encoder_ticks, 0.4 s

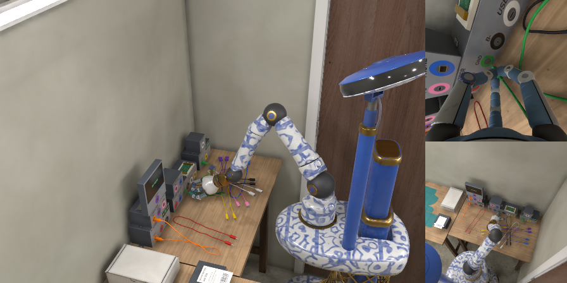R joints 39 42 33 123 13 -36 149, 629 -101 874, 80 -11 -59, -58 10 -81, 2, tips 0 -5 145, 10 4 146, -11 4 146. Torso joints 507. Base. Camera 140 1453 2189, 20 -82 -54, -98 -21 -4
2495,2530,2420,3451,2200,1641,3749,2,0,-5,145,10,4,146,-11,4,146,507,0,0,2048

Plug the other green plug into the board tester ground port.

2486,2542,2419,3448,2207,1610,3751,5,0,-2,143,-15,-2,130,14,-2,130,507,0,0,2048
